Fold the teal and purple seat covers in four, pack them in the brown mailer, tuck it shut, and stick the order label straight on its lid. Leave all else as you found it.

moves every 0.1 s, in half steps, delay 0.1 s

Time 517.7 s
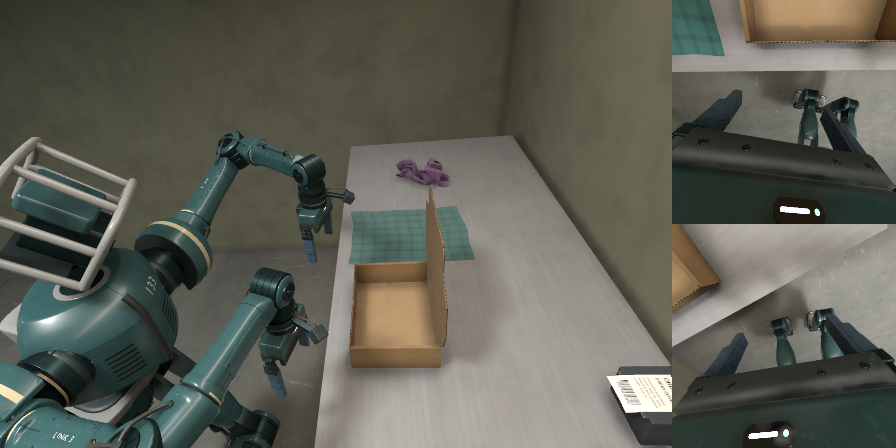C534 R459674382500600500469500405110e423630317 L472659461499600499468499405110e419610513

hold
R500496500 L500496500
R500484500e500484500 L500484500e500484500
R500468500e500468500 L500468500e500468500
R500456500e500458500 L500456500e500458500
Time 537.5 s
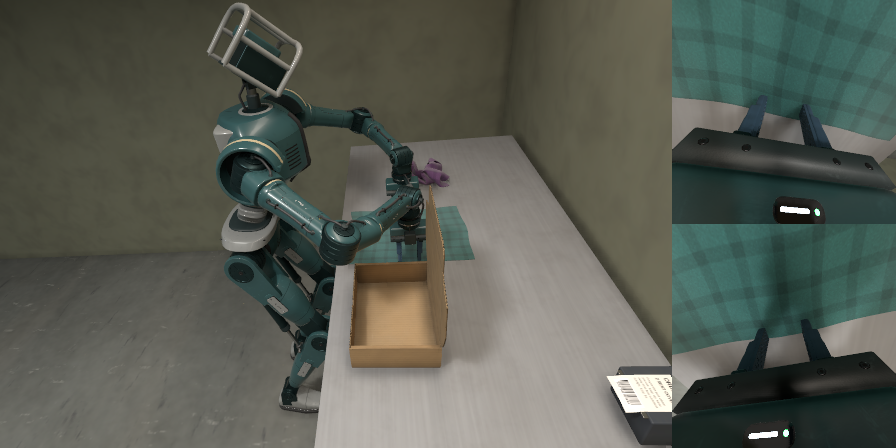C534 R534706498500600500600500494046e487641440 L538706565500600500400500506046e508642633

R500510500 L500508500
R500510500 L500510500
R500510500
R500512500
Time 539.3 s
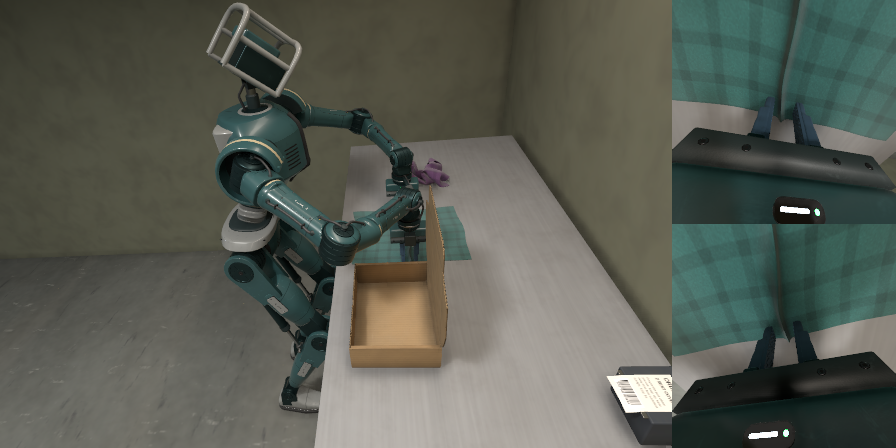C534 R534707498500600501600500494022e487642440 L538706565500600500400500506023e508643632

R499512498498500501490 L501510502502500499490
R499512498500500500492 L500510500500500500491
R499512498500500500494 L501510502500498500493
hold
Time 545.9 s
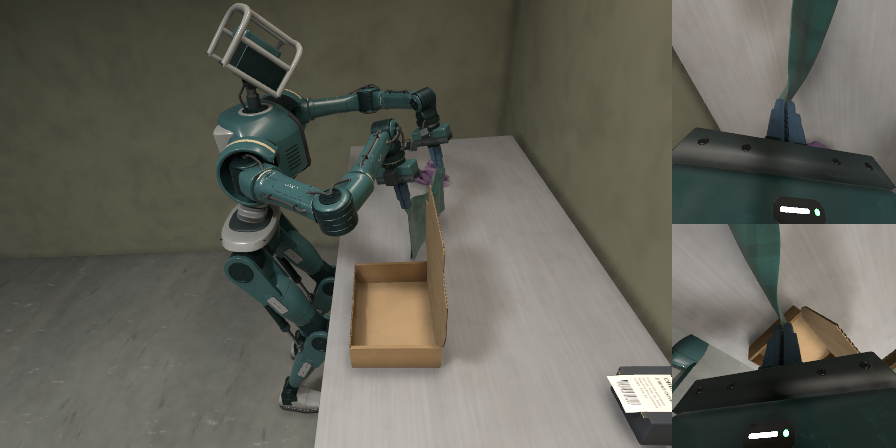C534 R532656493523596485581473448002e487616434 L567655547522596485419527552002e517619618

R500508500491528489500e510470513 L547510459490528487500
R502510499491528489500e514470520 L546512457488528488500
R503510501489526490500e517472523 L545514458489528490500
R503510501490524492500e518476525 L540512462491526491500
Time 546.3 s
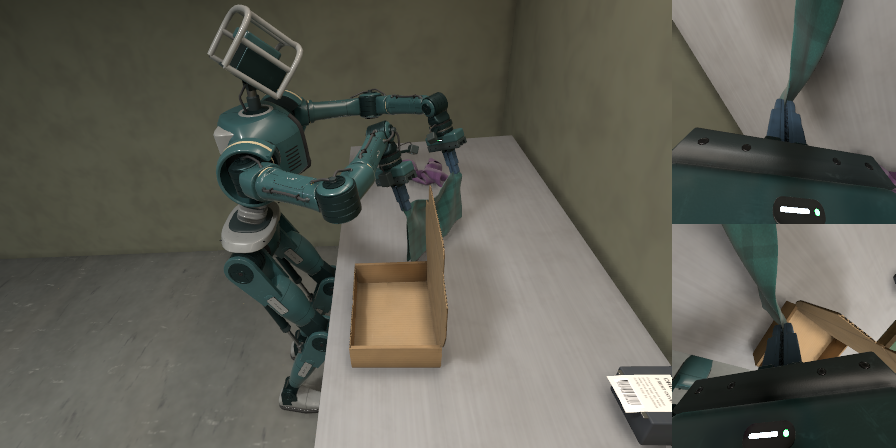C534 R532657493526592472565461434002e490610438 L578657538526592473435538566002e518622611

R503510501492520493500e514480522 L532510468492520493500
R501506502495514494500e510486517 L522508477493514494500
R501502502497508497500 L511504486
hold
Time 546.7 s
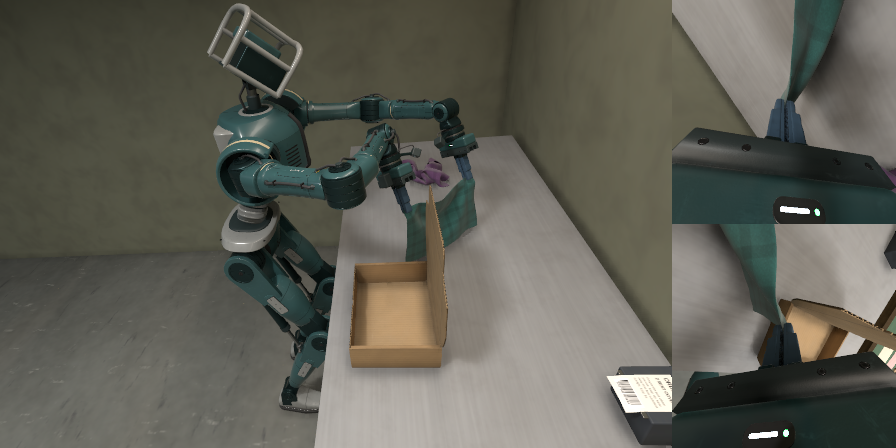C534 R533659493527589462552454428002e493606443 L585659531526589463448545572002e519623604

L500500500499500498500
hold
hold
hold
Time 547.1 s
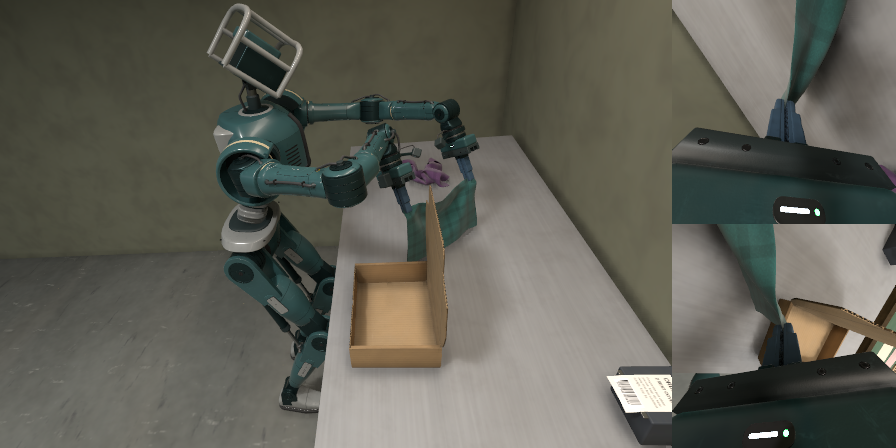C534 R533659493526588461551453428002e493606443 L585659530527588462449547572002e519623604

hold
hold
hold
hold
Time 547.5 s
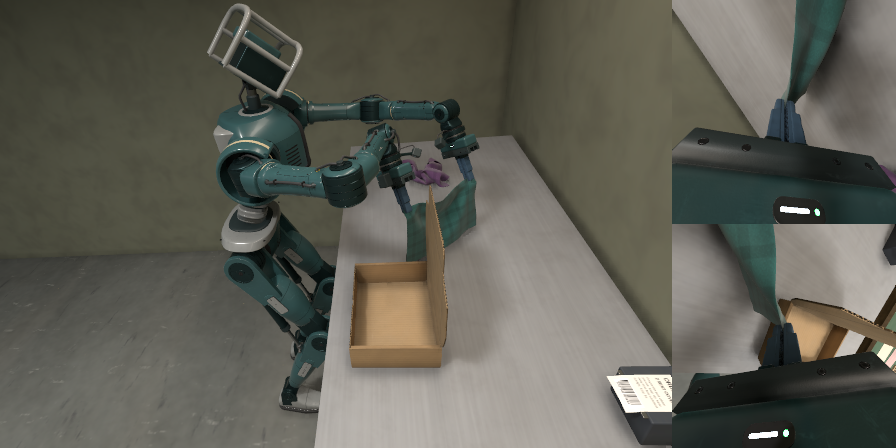C534 R533659493526588461551453428002e493606443 L585659530527589462449547572002e519623604

hold
R490514516e507492510 L489514514
R479528531499500498500e514486522 L478528530497500499500
R473536541497500497500e522494534 L474536540
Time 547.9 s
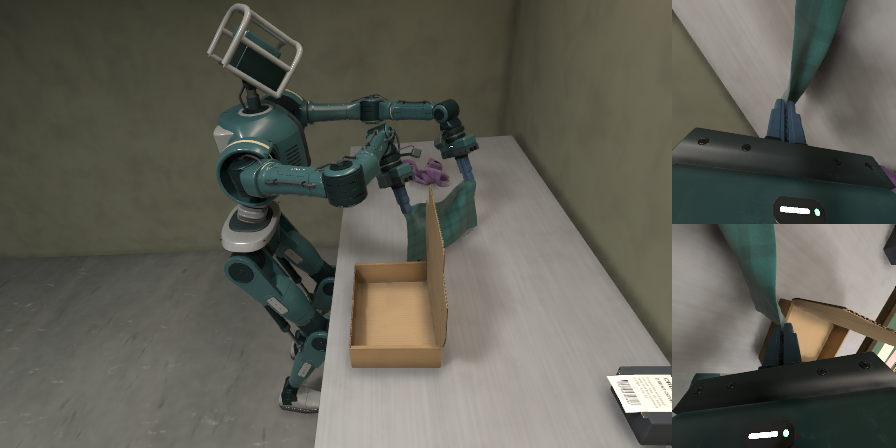C534 R532661494526588461551453428002e494605444 L584661531527589462449546572002e519624606

R471538542 L471540542496502500500
R471540542499500498500 L468540541497502497500
R470542545499500498500e525504546 L469540543497500497500
R470540545497500497500e526492556 L469540543497500499500
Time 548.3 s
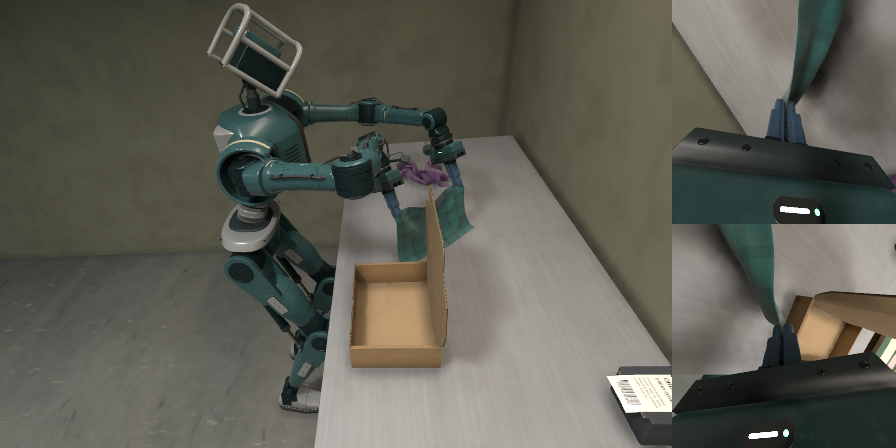C534 R526669503528587460550451429002e499606452 L578669540528587460450549571002e516631620

R470538545 L472540544497502499500
R469540543497500499500 L471540542496500500500
R471540542 L471540542495500498500
R470540545498500496500 L469540543
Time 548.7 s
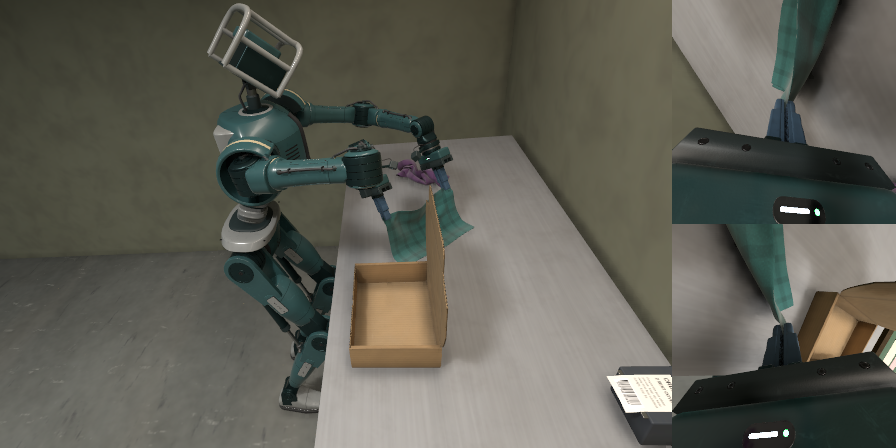C534 R519678513529586458549449430002e505608464 L572678550529586458450552570002e510637632

R468540545497500497500e517514571 L467540544497502497500
R470538545497500497500e513500577 L469538543497500497500
R472538544497500497500e510512570 L470538545495500498500
R469538543496500495500 L469540543495500498500
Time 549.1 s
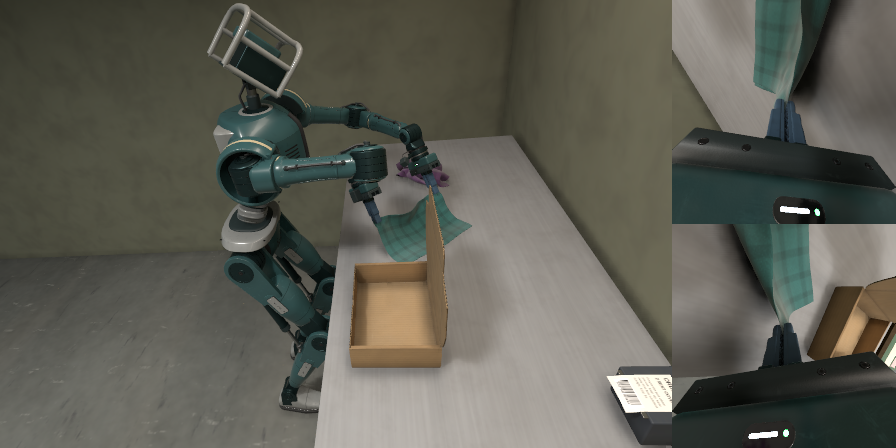C534 R512686522531584456548446431002e508611478 L565686559531584455452555568002e503641644

R469538543494500496500 L469538543494500496500
R470538545495500498500 L469538543
R472536544497500497500 L469536543497502497500
R470532540497500497500 L471534542497502497500
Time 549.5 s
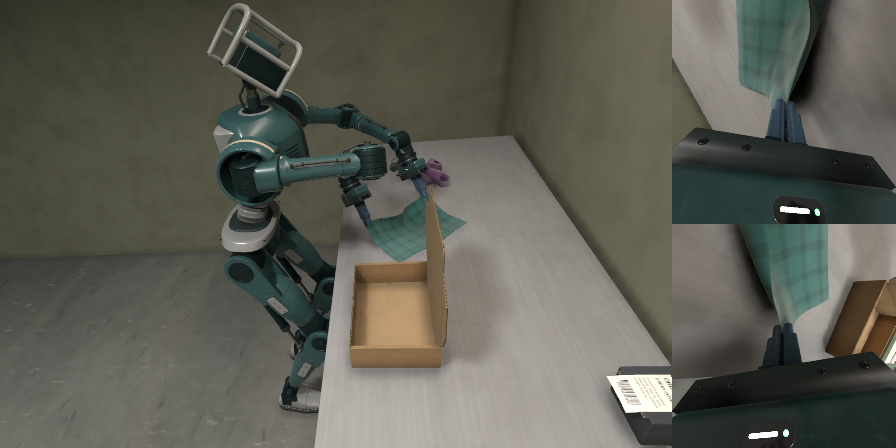C534 R505696533533581452546441434002e509621496 L557696570533581452453558566002e491644656

R472528539497500497500 L474530538495500498500
R476526535 L476526533
R482520528499500498500 L480520529497500499500
R490510516 L490510516
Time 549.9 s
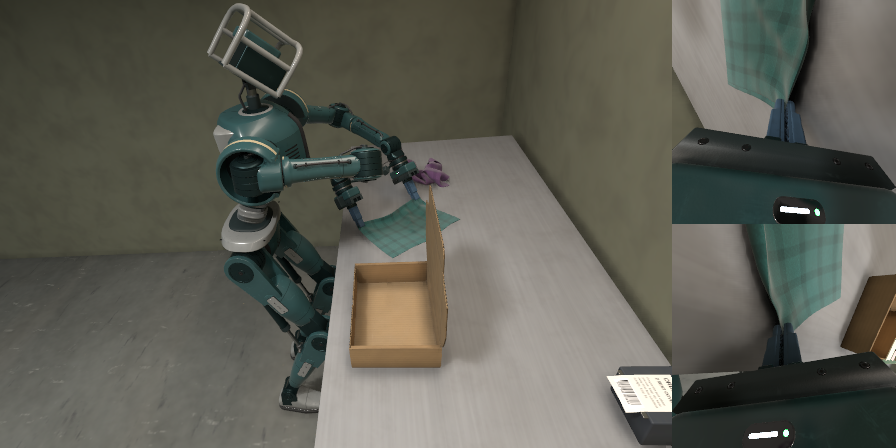C534 R499701540535579450545439435002e507626505 L552702577535579450454561565002e485644661

hold
hold
hold
R500500500 L500500500
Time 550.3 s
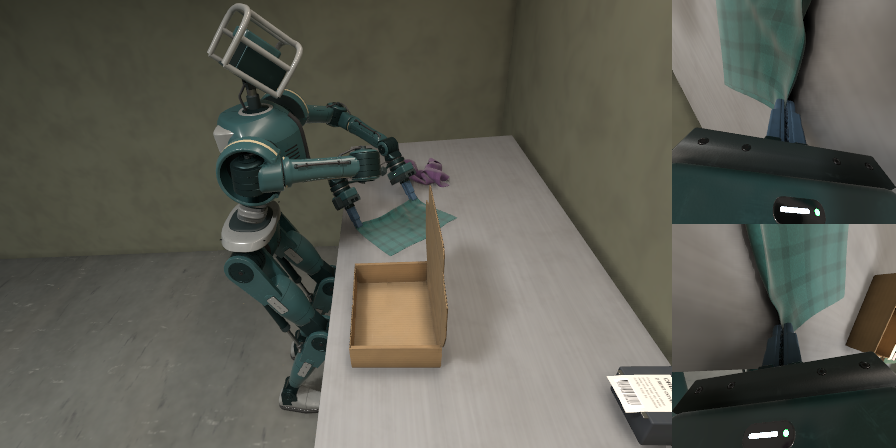C534 R498703542535579450545439435002e506627507 L551703579535579449454561564002e483644662

R500500500500500500523 L500500500500500500523
hold
hold
hold
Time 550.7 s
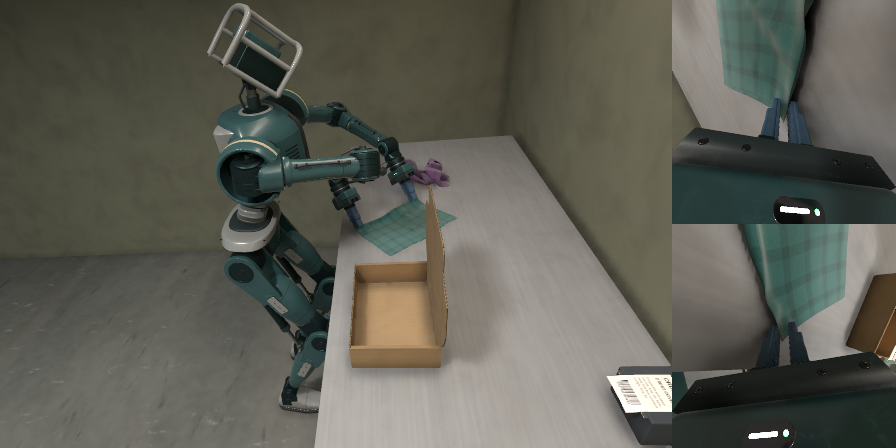C534 R498703542535579450545439435023e506627507 L551703579535579449454561564021e483644662

hold
hold
R499498503 L498498501
R492488510497500499500 L492488510499500498500
R483476521495500498500 L485476525498500496500
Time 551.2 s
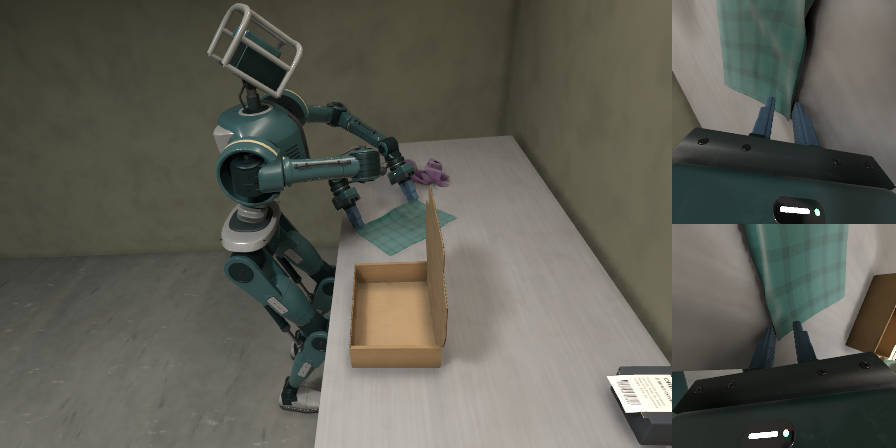C534 R498702543535579450545439435025e506627507 L550702579535579449454561564025e483644662

R480468529494498496500 L479468531496500495500
R482468528 L480468529496500495500
R486480517497500499500 L488480517
hold
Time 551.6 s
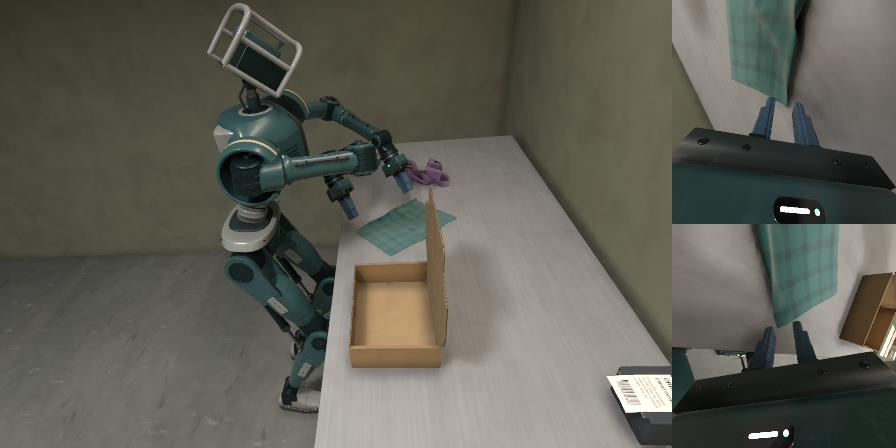C534 R494696548537577448544436437025e504626514 L546696586538576448456564563025e477639668

hold
hold
R519486489505486506540 L492486501503486507540
R540472477508472514540e522456437 L483472501508470514540
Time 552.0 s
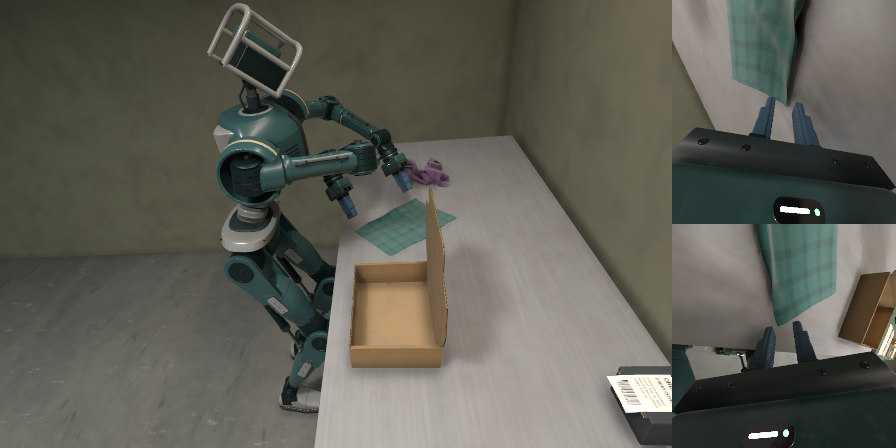C534 R494696548537577448546436438025e504626515 L546696586537577448455564562025e476638669

R553462467513462518540e527442409 L477460497513460518540
R560456464514454522540e519440386 L472456497514454522540
R564454462515450524532e508444369 L471454498515450524500
R563452460515450524500e494450366 L468450497515448524500e547490472
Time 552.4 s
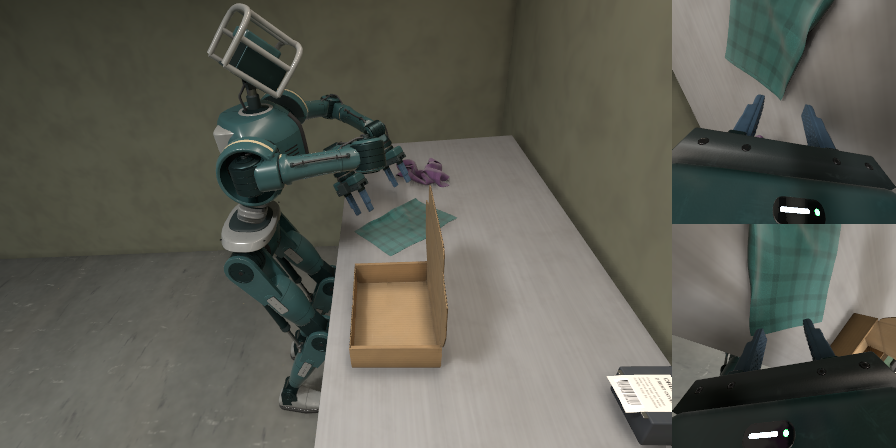C534 R507686540537588471575453453061e509612489 L539686586538588471425548547062e481637666

R563452460515450524500 L465452496514448526500e554488464
R562454463513450525500 L466454493514448526500
R561460470510448522500 L468460484509450524500
R565464475505446522500 L471466474506448524500
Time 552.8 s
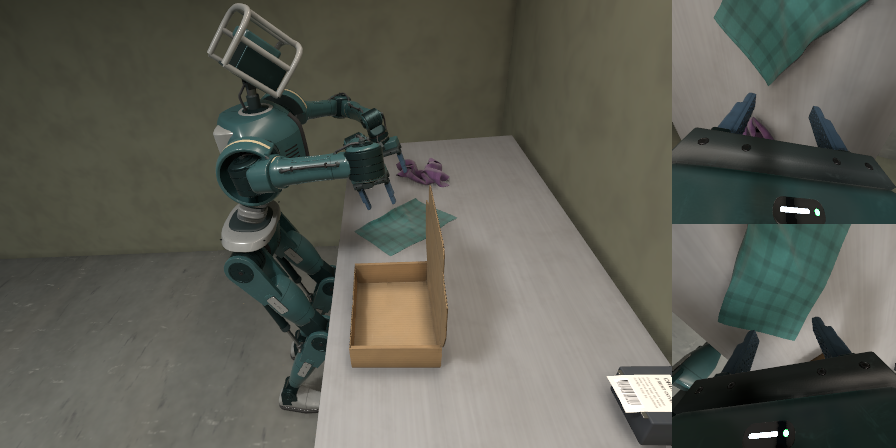C534 R519677533528595491593470478075e506606468 L533677584529595491407530521075e490635660

R564474482500446520500 L472474462501446522500
R564480486498446519500 L475478454498446521500e551488444
R563482489497446517500 L478482451496446520500e547472448
R561482490495446518500 L479482450495446518500e539466456
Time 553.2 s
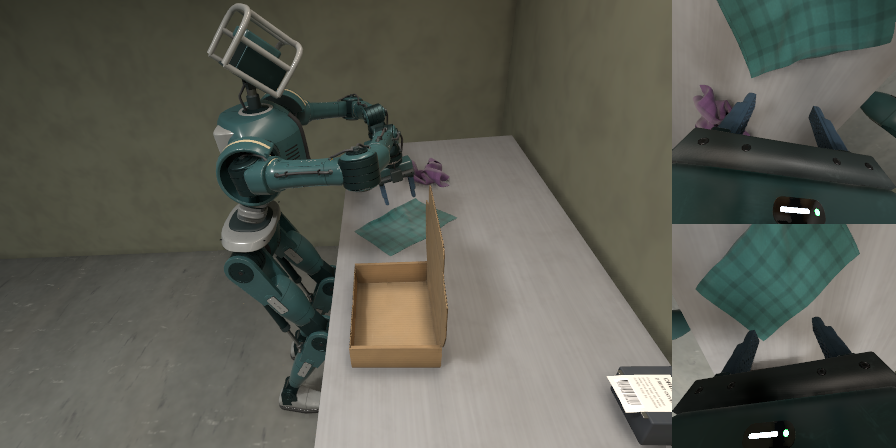C534 R534671530515599500597485517075e502606458 L527671576515599500403515482075e502634648

R556484492496450515500 L481484454497450517500e533466461
R549486491497456512500 L484486461496458515500e523468470
R539488493498466510500 L486490469496466511500e516482473
R527492497497476508500 L489492476497476508500e511496480
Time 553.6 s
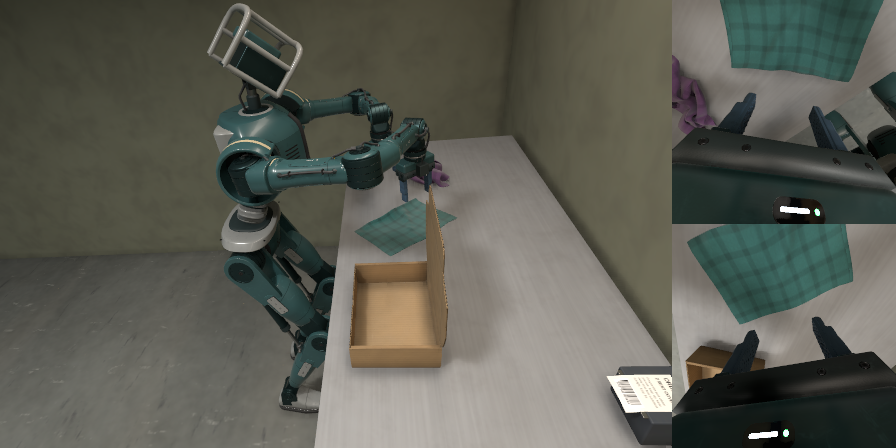C534 R545667528503600501586497550075e504607462 L523667567503600501414503449075e509627639

R514496498497486503500 L494496487498488505500e506498489
hold
hold
hold
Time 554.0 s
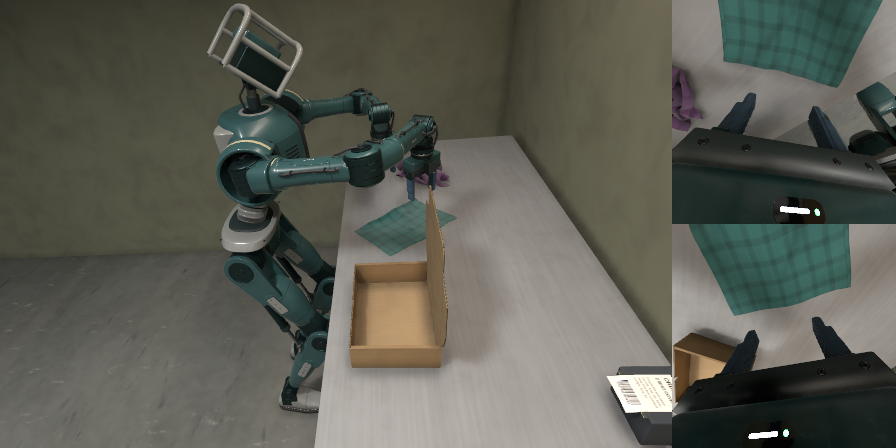C534 R548667527500600500582500558075e505607466 L522667564500600500418500442075e510626637

R499524503500498500500 L503522492500498500500
R498548505500496500500 L505548487500496500500
R496572511500494500500 L509570481500494500500
R495584513500494500500e504536509 L511584475499494498500
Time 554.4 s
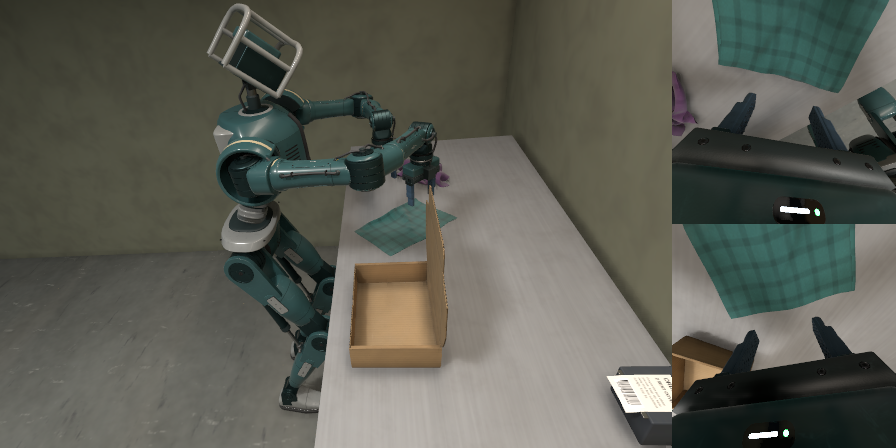C534 R548673528500600500581500559075e505610466 L523674562500600500420500441075e511629635

R495594513500494500500 L511592475499494498500
R498590510500494500500 L508588479499494498500
R496578506 L505578487
R499564503502498499500 L502564495
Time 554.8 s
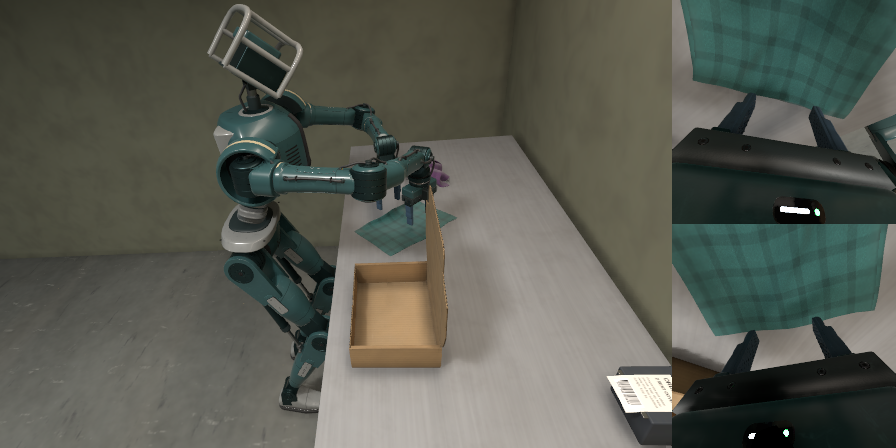C534 R547693531499600500578501563075e507620469 L525693557500600500423500437075e511638631

R498552501 L501552497
R500540500 L499540498
R500522500499500498500 L500522500
hold
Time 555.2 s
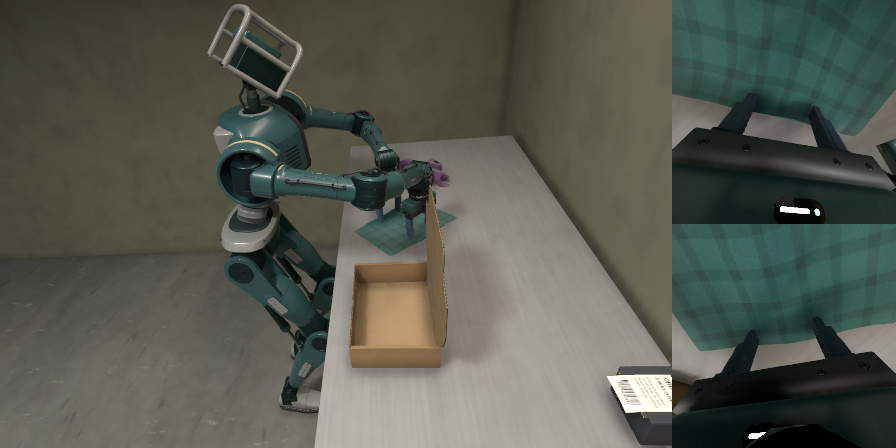C534 R546704531500600500577500563075e506627471 L525704557500600500423500437075e509644630

R500500500
hold
L500500500
R500504500 L500504500
R500510500 L500510500
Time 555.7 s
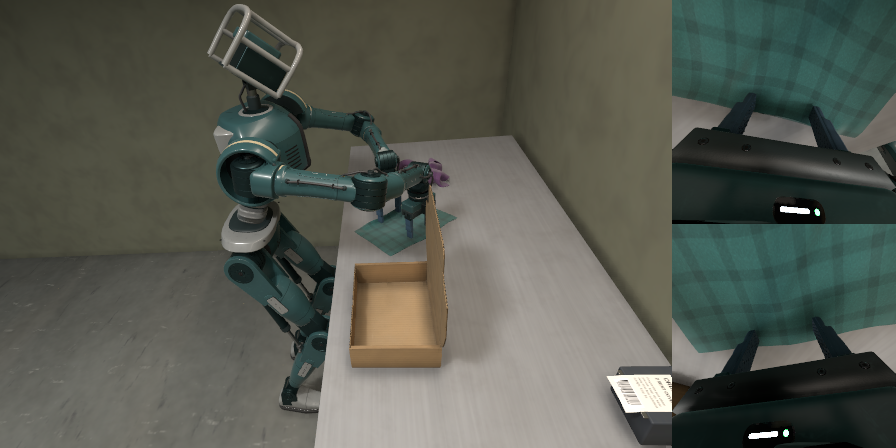C534 R547704531500600500577500563075e506627471 L525704557501600500423500437075e509644630

R500514500 L500514500
R500512500 L500512500
R500512500 L498512501
R500512500 L498514501
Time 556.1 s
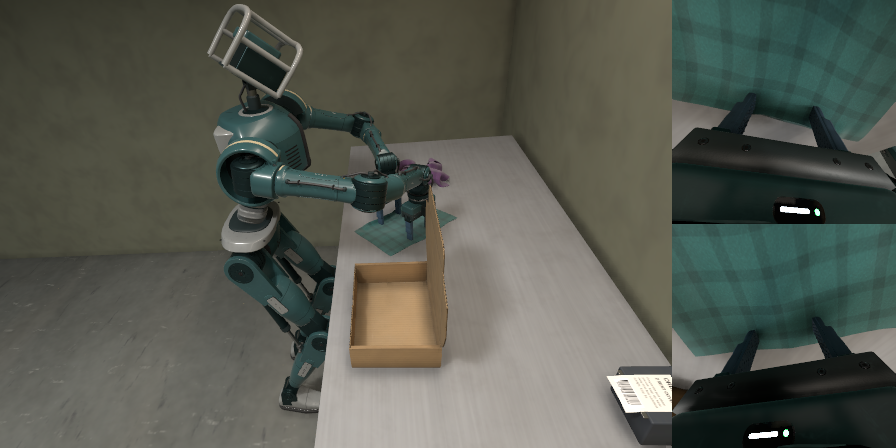C534 R546706531500600500577500563075e506629471 L525706557501600500423500437075e509645629

R500516500
hold
R500514500
hold
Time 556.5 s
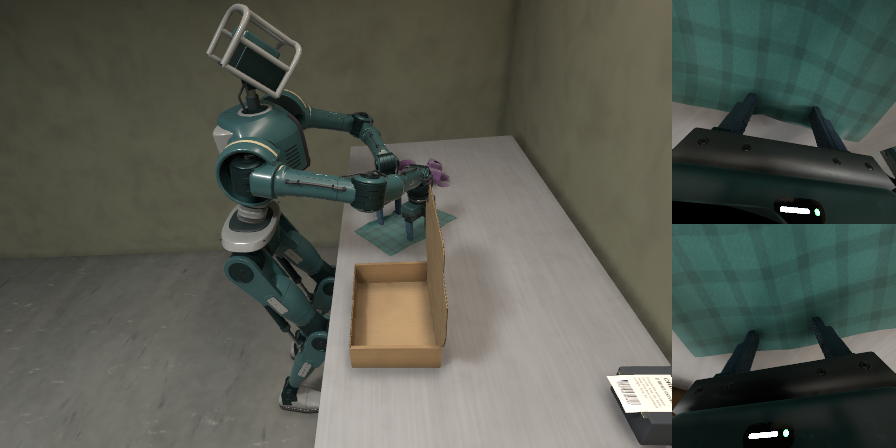C534 R547707531500600499577500563075e506629472 L525706557501600499423500437074e508646630

hold
R500514500502500499490 L500512500501500502490
R500514500502500499490 L500512500503500501490
R500514500503500501490 L498512501502500499490
R500514500503500501490 L502512504502498499490
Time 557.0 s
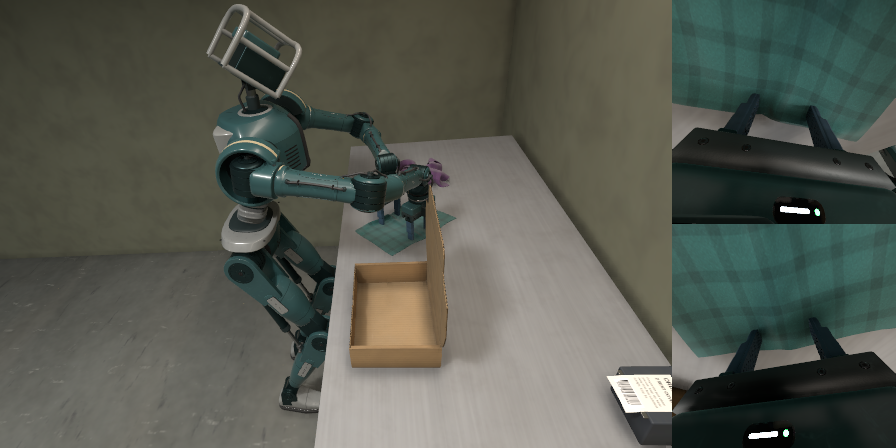C534 R546707531500600500577500563066e506629472 L525706556500600499422499437065e508646629

R500514500500500500490 L502512504502498499490
R500514500500500500490 L502512504502500499490
R500514500502500499490 L502512504502500499490
R499514498502500499490 L502512505502500499490
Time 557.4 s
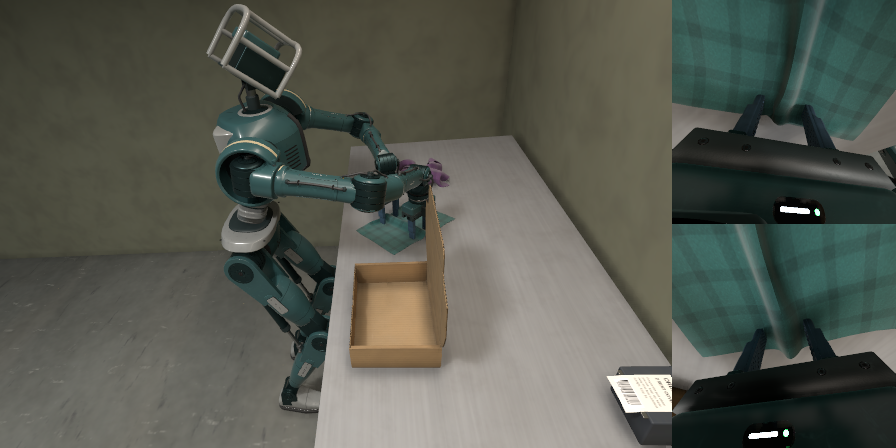C534 R547707531500600500577500563049e507629472 L525706556500600499423499437049e508646629

R499514498500500500490 L502512504502500499490
R502514499501500502490 L502512504502500499490
R502514499503500501490 L502512504503500501490
R500514500502500499490 L502512504503500501490
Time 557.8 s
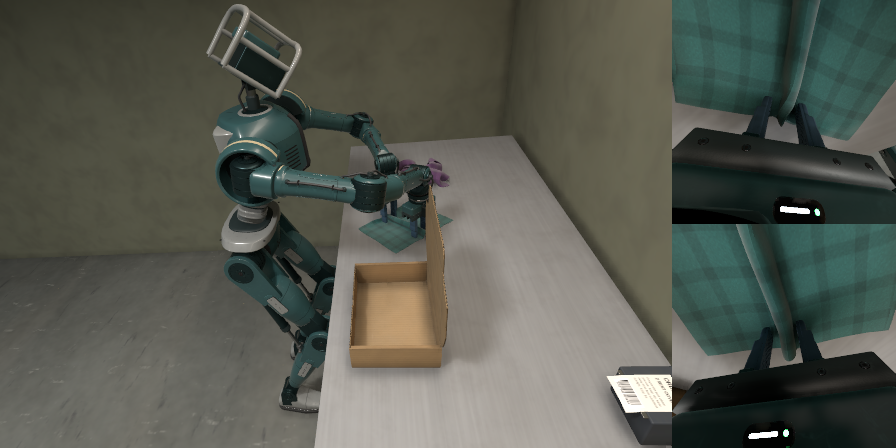C534 R547707531500600500577500563029e506629472 L525706556500600499423500437030e508646629

R500514500500500500490 L502512504502500499490
R500514500500498500490 L502512504500500500490
R500514500500498500491 L502512504501498502491
R500514500501500502492 L499514503501498502492
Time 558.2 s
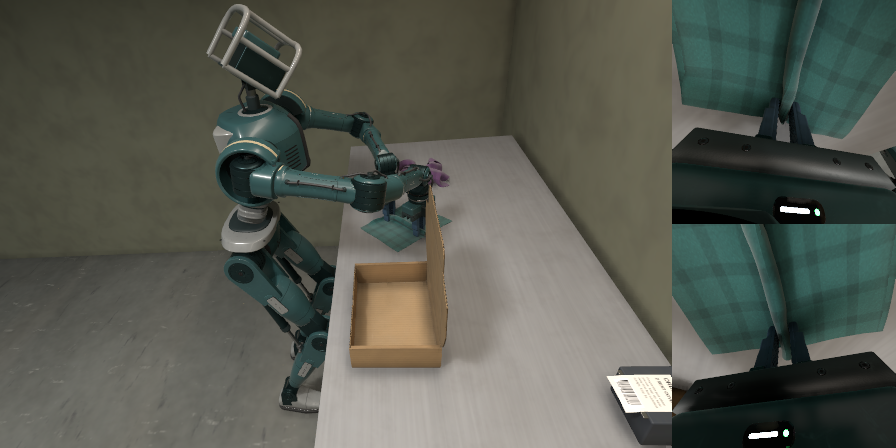C534 R546707531501600500577500564014e506629472 L525706556501600499423500437012e508646629

R500514500501500502493 L498514501501500502495
R500514500500500500493
R499514498500500500494
R499514498501500502494
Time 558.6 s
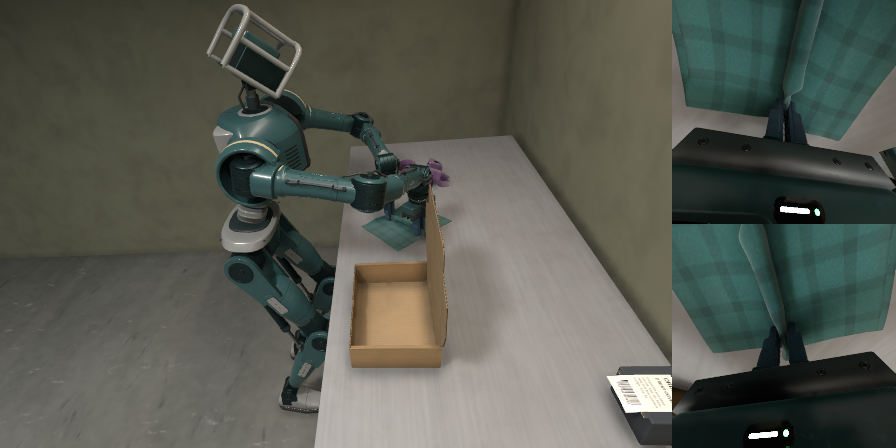C534 R547707531501600499577500563012e506629472 L525706556501600500423500436004e509646629

hold
L499512503500500500490
hold
L499512503501500502500
